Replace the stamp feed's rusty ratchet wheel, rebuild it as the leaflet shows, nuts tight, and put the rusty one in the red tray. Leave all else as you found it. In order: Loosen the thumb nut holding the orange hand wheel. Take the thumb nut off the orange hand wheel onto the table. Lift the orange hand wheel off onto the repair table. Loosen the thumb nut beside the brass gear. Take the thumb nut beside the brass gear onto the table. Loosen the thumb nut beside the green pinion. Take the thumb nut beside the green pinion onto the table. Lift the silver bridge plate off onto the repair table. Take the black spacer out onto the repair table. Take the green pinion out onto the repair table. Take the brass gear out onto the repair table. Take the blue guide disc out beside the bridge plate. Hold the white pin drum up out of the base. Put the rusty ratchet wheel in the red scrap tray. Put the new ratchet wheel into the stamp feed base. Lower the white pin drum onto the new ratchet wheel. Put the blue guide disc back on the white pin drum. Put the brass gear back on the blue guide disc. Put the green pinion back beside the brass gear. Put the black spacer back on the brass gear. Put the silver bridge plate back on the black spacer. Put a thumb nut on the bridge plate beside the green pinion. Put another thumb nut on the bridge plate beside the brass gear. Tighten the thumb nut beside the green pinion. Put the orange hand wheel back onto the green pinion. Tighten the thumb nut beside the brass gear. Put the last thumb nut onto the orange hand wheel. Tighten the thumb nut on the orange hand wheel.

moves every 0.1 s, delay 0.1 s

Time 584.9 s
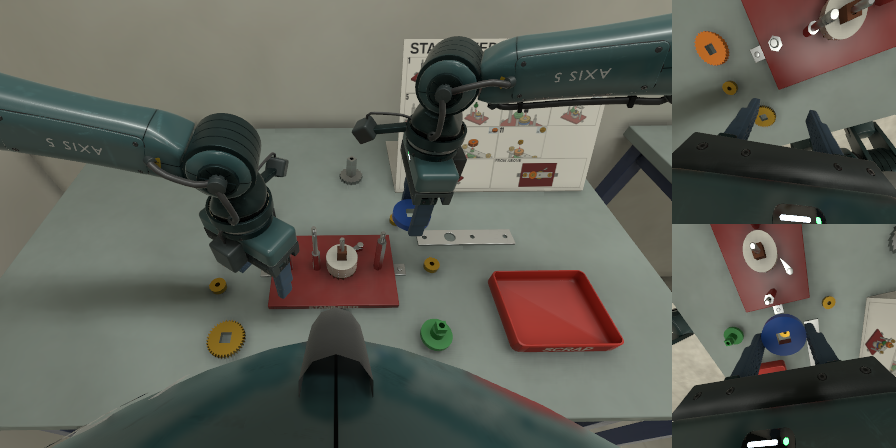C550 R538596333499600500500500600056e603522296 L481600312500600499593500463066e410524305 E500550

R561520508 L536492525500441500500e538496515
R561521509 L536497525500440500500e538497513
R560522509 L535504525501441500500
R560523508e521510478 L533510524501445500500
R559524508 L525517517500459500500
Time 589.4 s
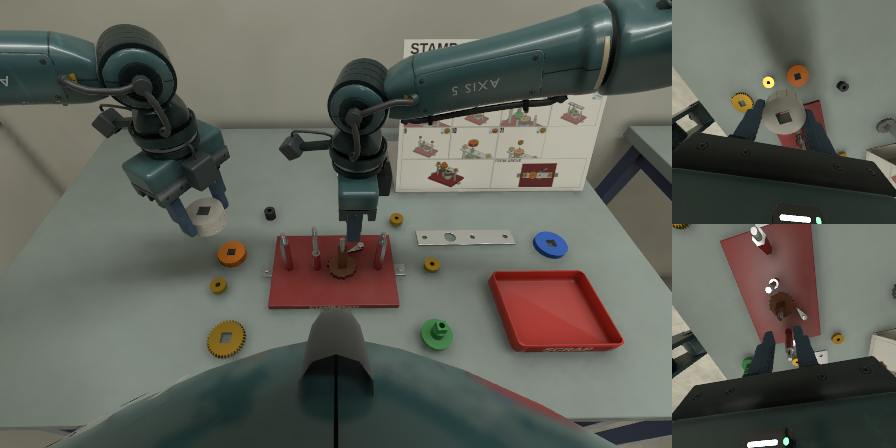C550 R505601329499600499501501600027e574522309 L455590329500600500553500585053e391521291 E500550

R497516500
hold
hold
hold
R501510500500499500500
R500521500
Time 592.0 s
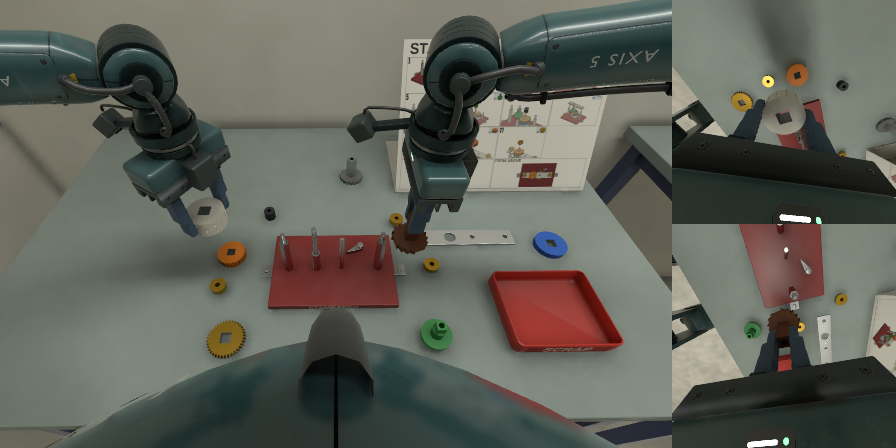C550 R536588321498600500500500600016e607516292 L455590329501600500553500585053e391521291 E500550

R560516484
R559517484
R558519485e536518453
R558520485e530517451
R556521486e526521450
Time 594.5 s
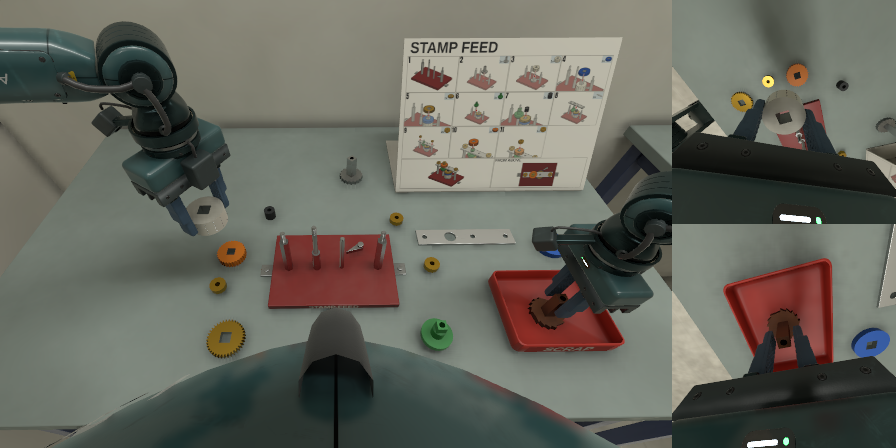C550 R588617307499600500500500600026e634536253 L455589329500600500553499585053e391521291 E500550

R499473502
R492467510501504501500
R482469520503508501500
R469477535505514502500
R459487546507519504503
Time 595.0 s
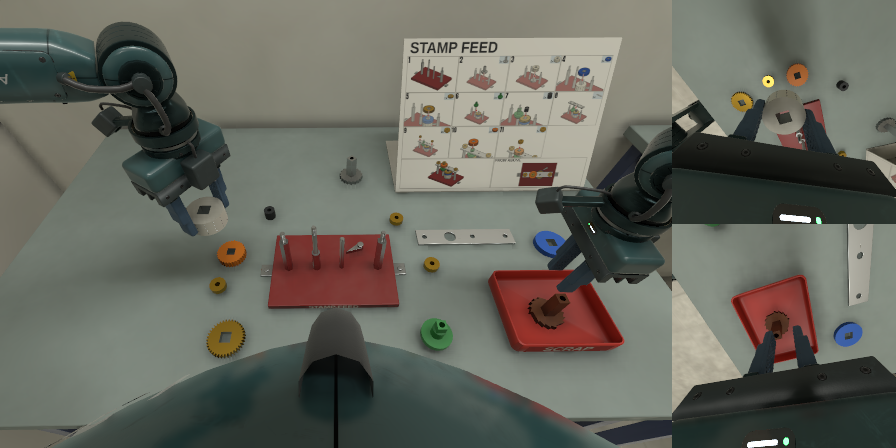C550 R581602315498600504512496599026e632532259 L455589329500600500553499585053e391521291 E500550

R453494552508521505500
R453499552508521505500
R452501553508522506500e467495550
R453503553508522507500e465498545
R453505553508521508500e463502541
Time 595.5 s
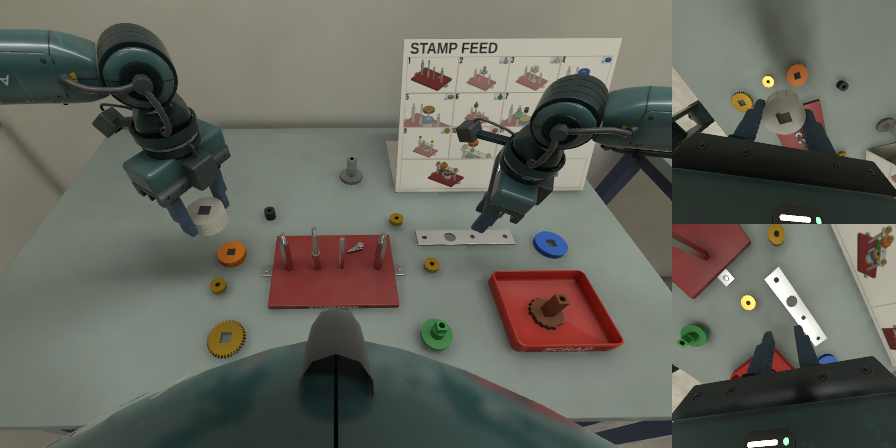C550 R557602342493598519549487586029e617529286 L455590329500600500553499585053e391521291 E500550

R453506553508521509500e460506538
R452506554507521509500
R453507553507520509503
R454508553507520510500
R454508553507520511500
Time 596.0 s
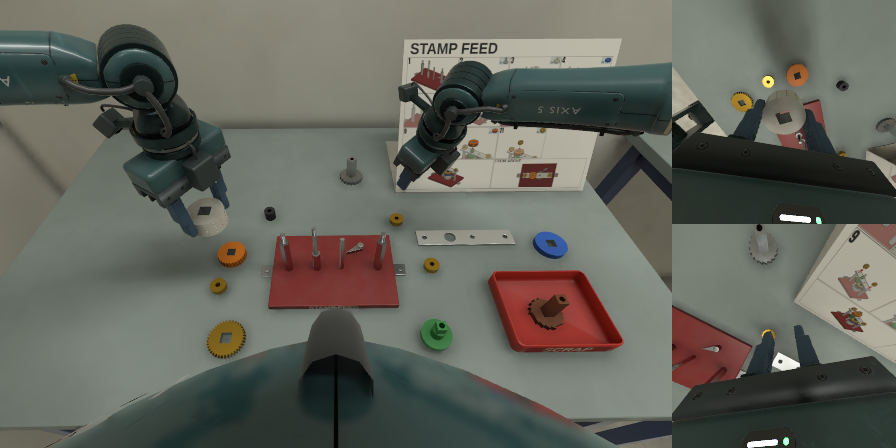C550 R532605370487593534579489560032e594534304 L455590329500600500553500585053e391521291 E500550

R455509552507520511500
R456509549506519511500
R464507540505515509500
R476505529504510507500
R489503516503505504500
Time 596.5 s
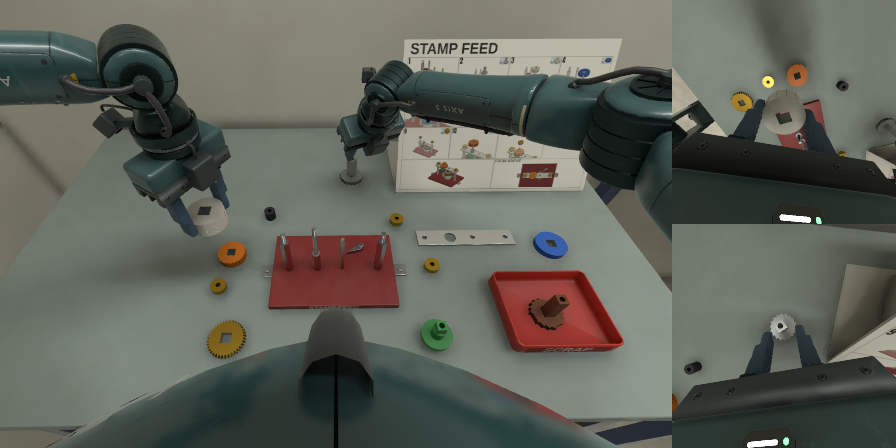C550 R512609392483588545594501534032e569544311 L455590329500600500553500585053e392521291 E500550

hold
R501500502
hold
hold
R500510501
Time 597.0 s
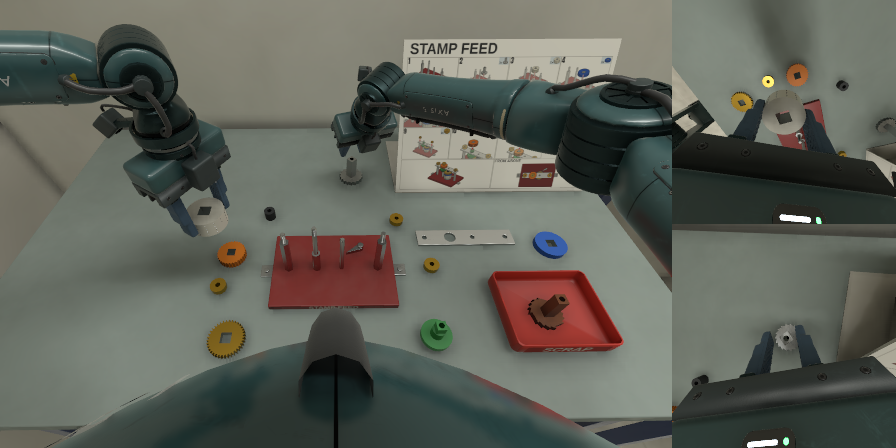C550 R511609394482587547594501533032e567545312 L455590329500600500553500585053e391521291 E500550

R500520502500500499500
R499526501
R499523500500500500476
R500514499
R500505500
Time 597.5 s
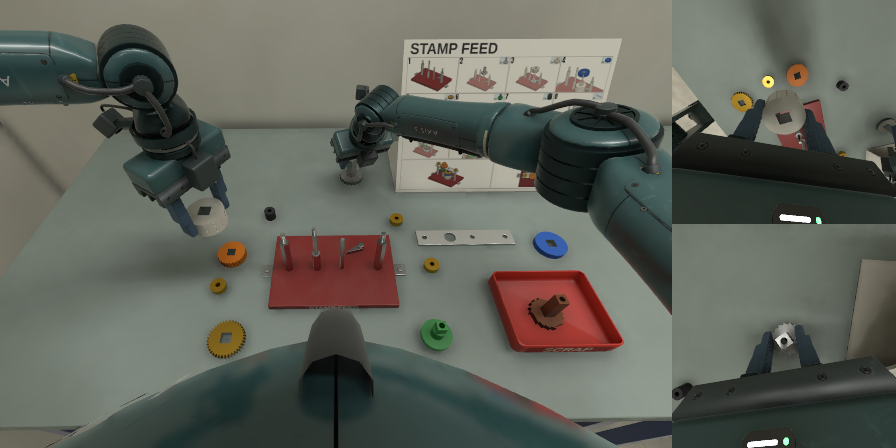C550 R511619394483587546594501533021e564550311 L455590329500600500553500585053e391521291 E500550

hold
R500499500
R500489498500501500500
R500477493500502500500
R498466479500504500500e523469500
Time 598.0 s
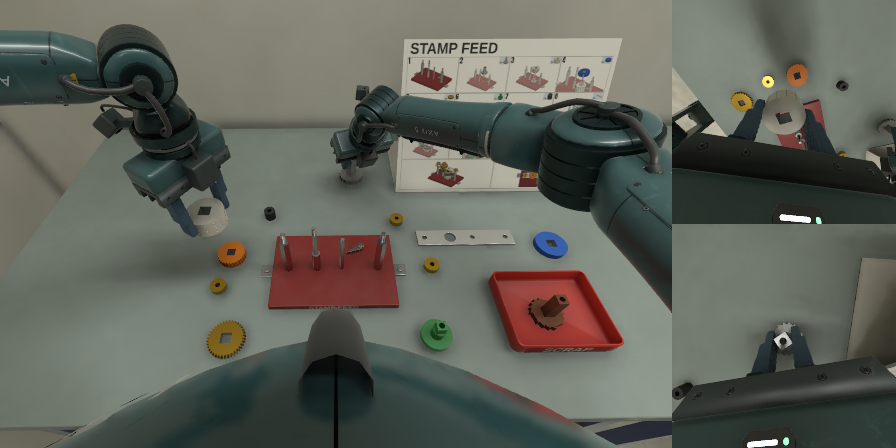C550 R511615393484587547595501532020e566547311 L455590329500600500553500585053e391521291 E500550

R497463463500505500500
R496466452500507500500
R496471447499508500500
R495477444499509500500
R495480443500509500500
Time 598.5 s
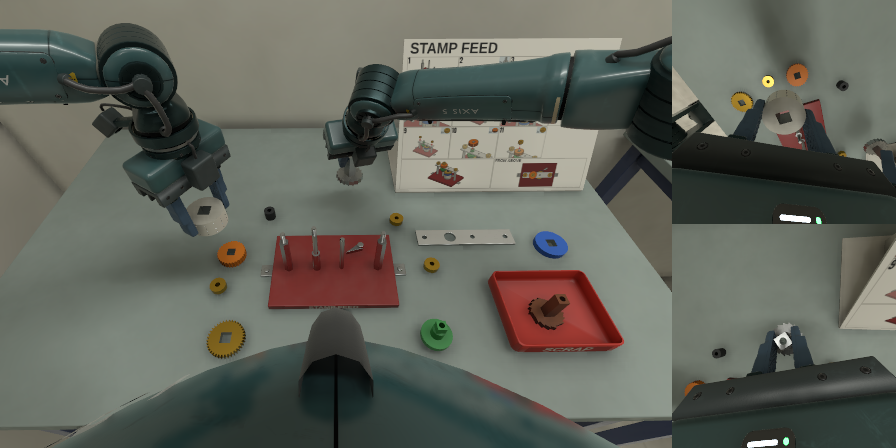C550 R508599369490587548598501520020e579531310 L455590329501600500553500585053e391521291 E500550

R494483441500509500500e507480496
R494485441500509500500e499483498
R495488442500509500500e496486499
R495492444500509500500e492489500
R496497456500507500500
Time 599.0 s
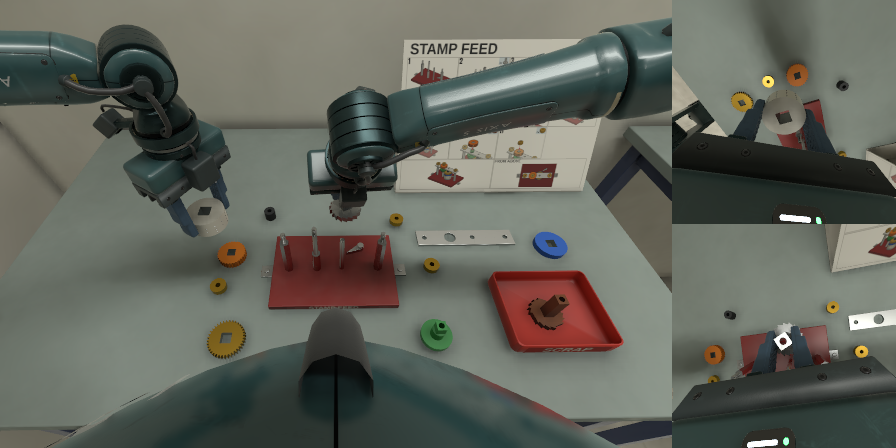C550 R506592339498587550600501504020e579523308 L455590329500600500553500585053e391521291 E500550

R497501470500505500500
R498502485
hold
hold
hold
hold
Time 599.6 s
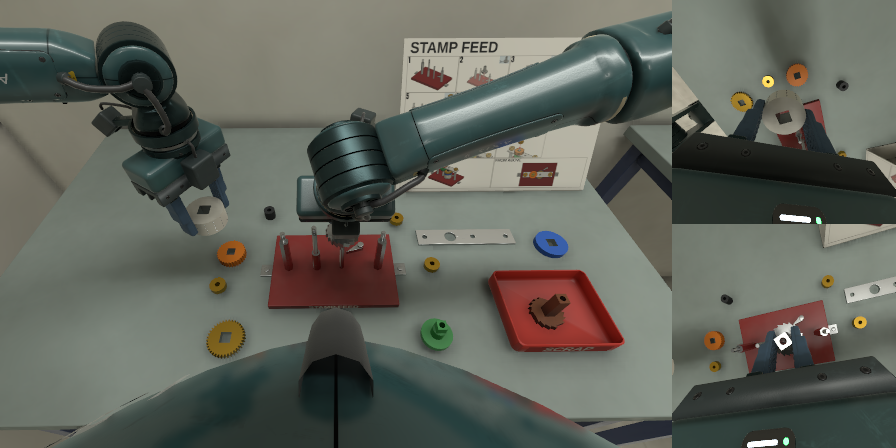C550 R505592331500587550600501499020e576523309 L455589329500600500553500585053e391521291 E500550

R500499499
R500500499
R500502500
R500504500499499500500
R500504500
R500505500500500500500
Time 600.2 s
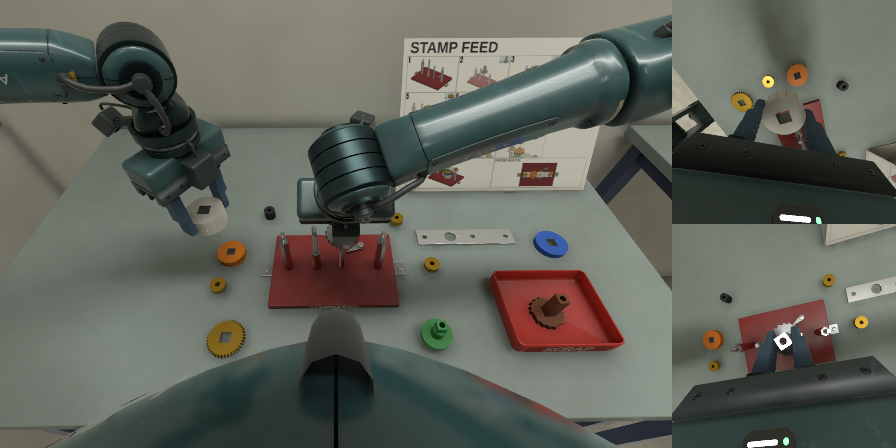C550 R505594331499587549600501500020e577524309 L455589329500600500553500585053e391521291 E500550

R500505499
R500504499
hold
hold
hold
R499509500
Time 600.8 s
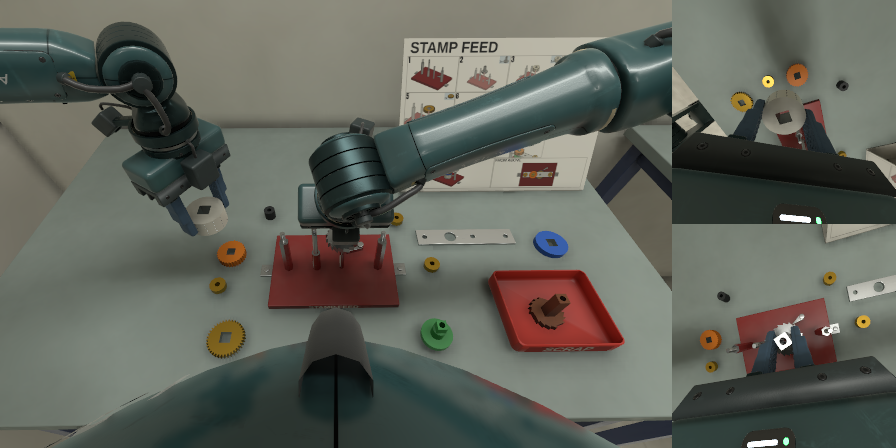C550 R505596331500587549600501500020e576525309 L455589329500600500553500585053e391521291 E500550

R499519499
R500525499
R500527499
R500528499e494516502
R500527499e495514502
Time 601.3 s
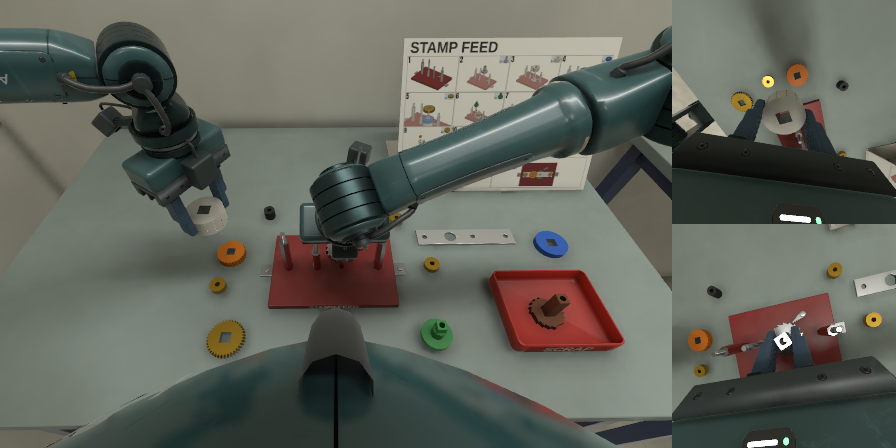C550 R505607331500587550600501500020e574533311 L455589329500600500553500585053e391521291 E500550

R499521499e495513502
R500515499500500500510e498510501
R499508500500500500511e499505501
Re499501500
hold
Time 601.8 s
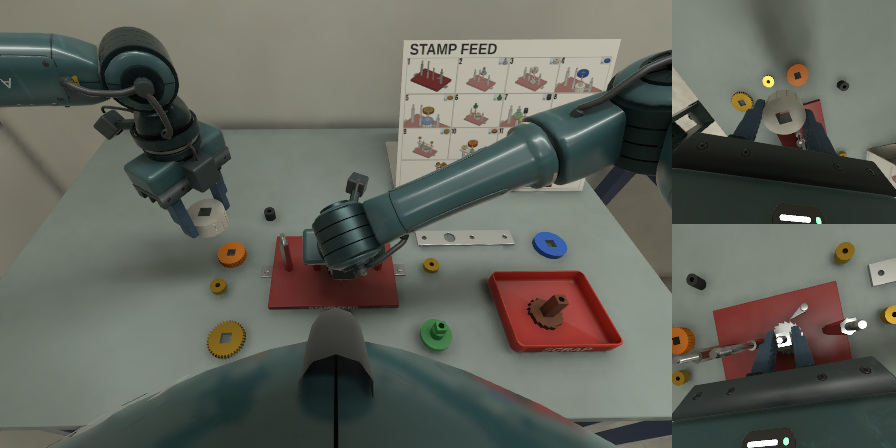C550 R504616331500587549600500500026e573537311 L455590329500600500553500585053e391521291 E500550

R501498500
R501488500
R501475501 L501499500
R501460501 L511496500
R505451501499498499505e513466494 L523492500
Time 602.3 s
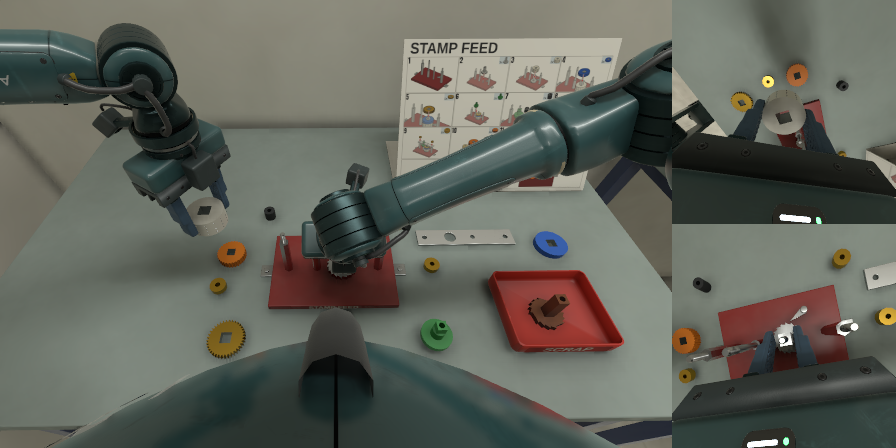C550 R505609331500587549600500500026e575532310 L456589329500600500553500585053e392521292 E500550

R522458503497491495500 L539488501
R540471506495485492508 L551486501
R553486507492480490500 L558488502
R559497508491476489506 L559492501e548489524
R562505508491474488500 L560498501
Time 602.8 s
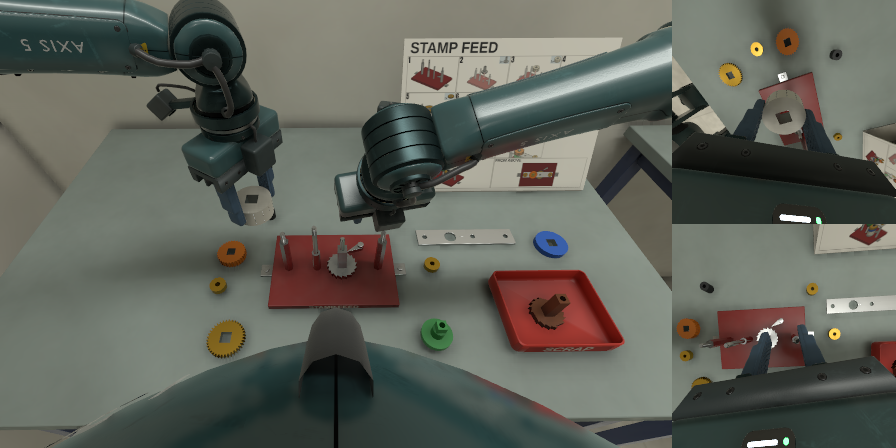C550 R522592333499591541597490524042e597520300 L480583329500600500553500585053e413516304 E500550

R562509507491474489506 L558505501
R562513507491474490500 L549521500
R561514508491474491506 L537533501
R560516508491473492500e529507471 L520535500
R559518507491473493506 L507528500
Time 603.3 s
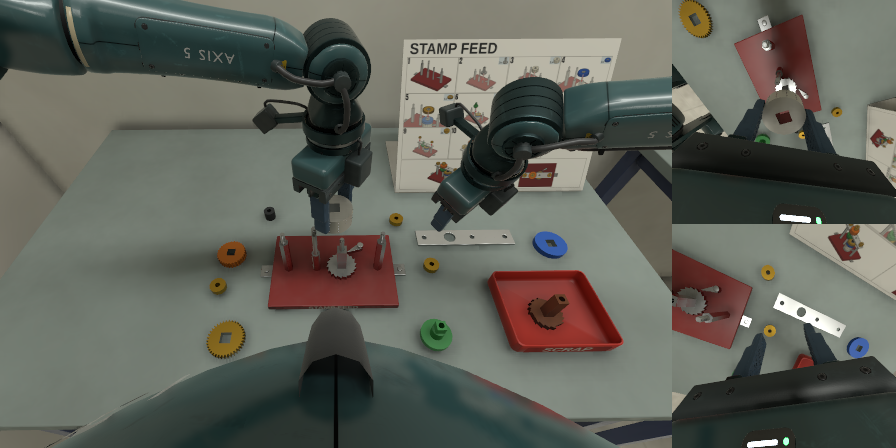C550 R555598337499597526572483567056e617524283 L505593329500600500553500585053e434522312 E500550

R559519507491474494500 L500515500
R559521507491474495505 L499506500
R559522507492473496500
R558524507492473496506
R555525507492474497500e502508498
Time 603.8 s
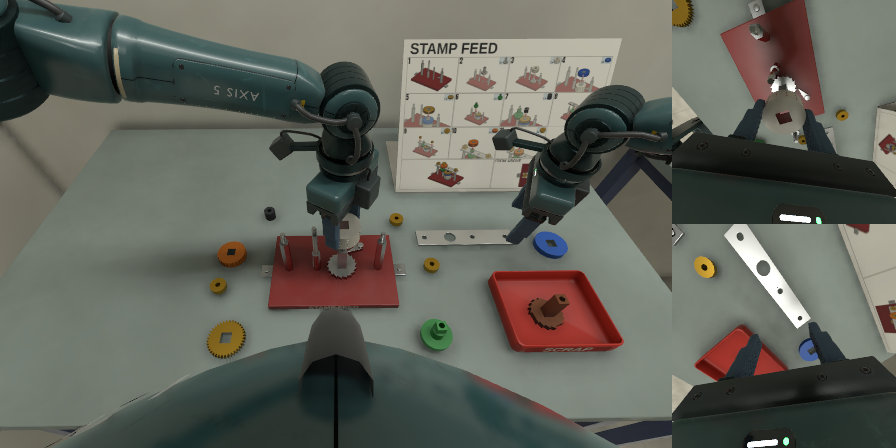C550 R586609340499599510532491594071e625530275 L505599329501600500553500585053e434524312 E500550

R550526506492477498500
R538525504495483499500
R523521502497489500500
R510511501499494500500
R503503501
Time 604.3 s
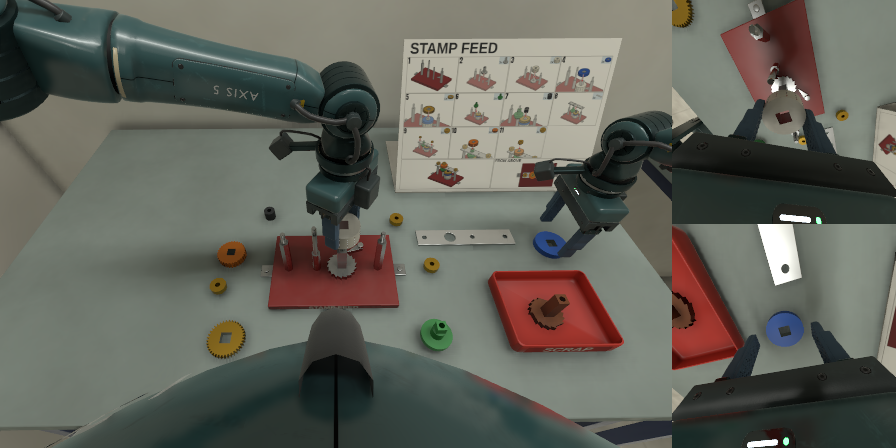C550 R606621342499600500502500600073e624535277 L505599329500600500553500585053e434524312 E500550

R500500501500500499500
hold
hold
R500505499 L500503500
R499511498 L500507500
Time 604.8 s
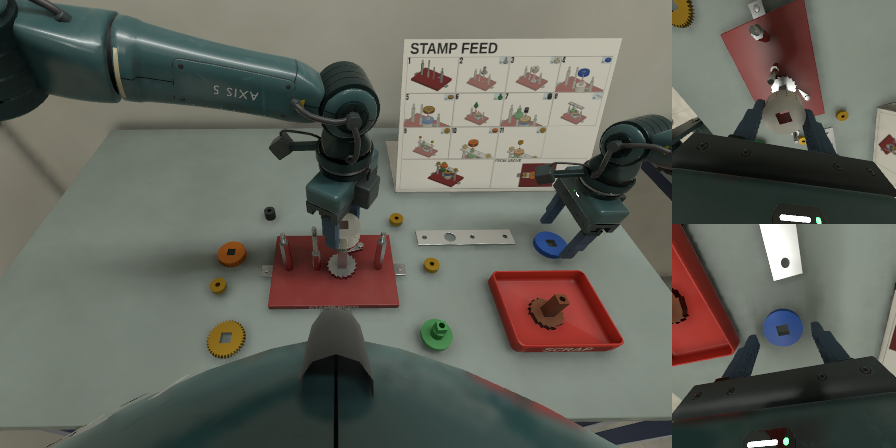C550 R606622343500600500501500600073e624535277 L505599329500600500553500585053e434524312 E500550

R499514499 L500512500
R500512500 L501515500
R500508500 L501517500
L500516500
L499511500
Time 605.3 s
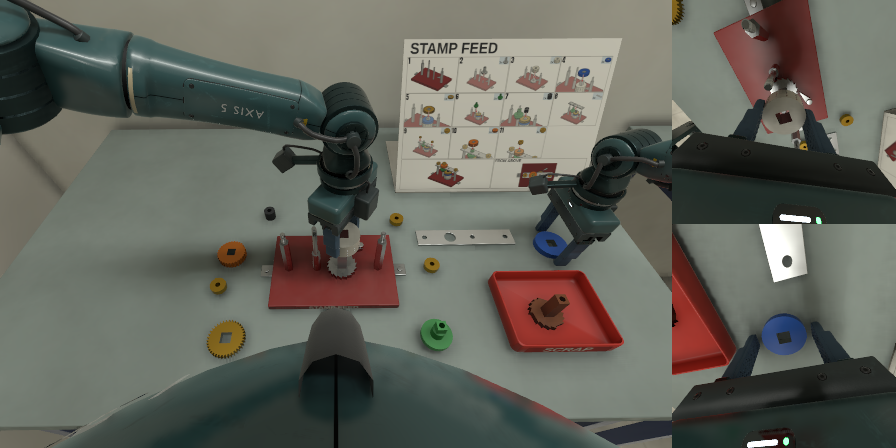C550 R606627342500600500501500600073e623537278 L506606329500600500553500585053e436528313 E500550

L500507500
L500505500
L500505500
hold
hold
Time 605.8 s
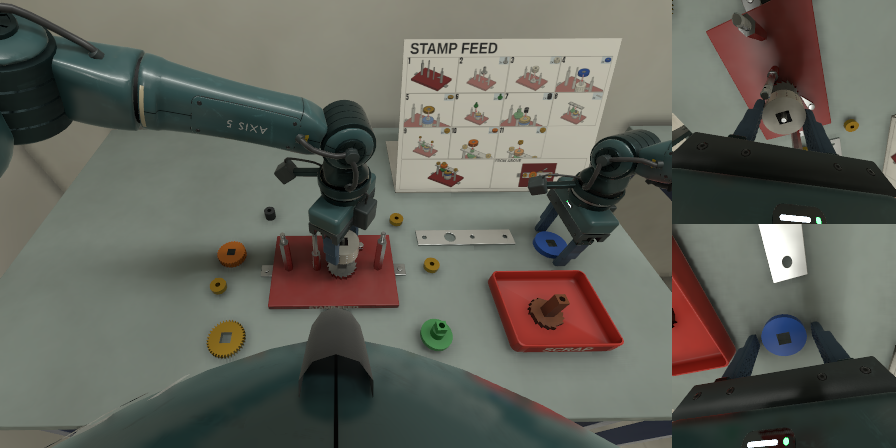C550 R606627342500600500501500600073e623537278 L505610329500600500553500585053e436530313 E500550

hold
L500507500
L500515500
L500520499
L500520499500501500500
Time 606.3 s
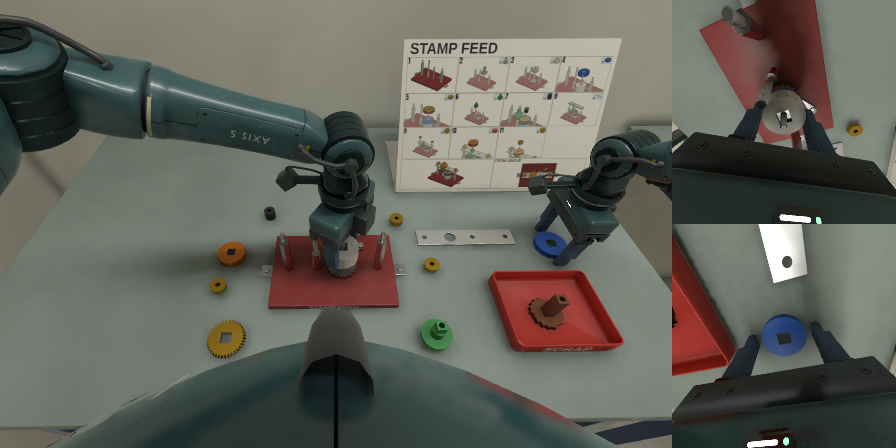C550 R606627342500600500501500600073e623537278 L505615329500600500553500585053e437533313 E500550

L500516500
R500500500500500500474 L500512500500500500511
L500506500
hold
hold
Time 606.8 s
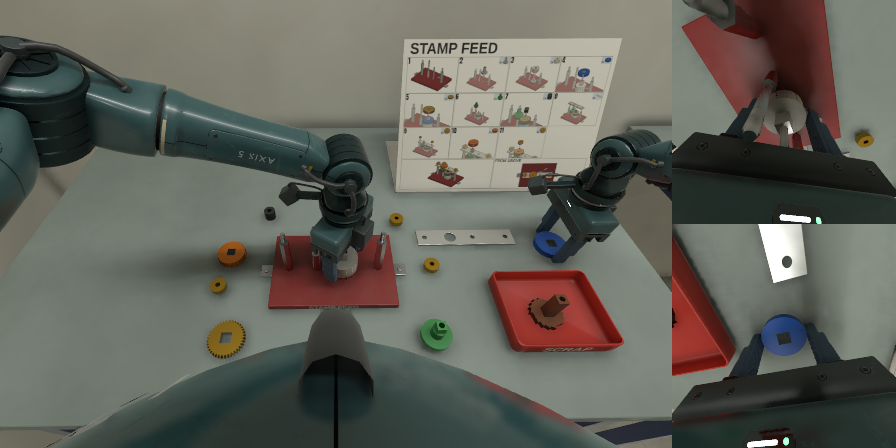C550 R606627342500600500501500600057e623537278 L506620329500600500553500585064e438536314 E500550

hold
hold
R499498500 L500498500
R495487499 L500487500
R488474498 L499474500
R471466496 L496457498500502500500
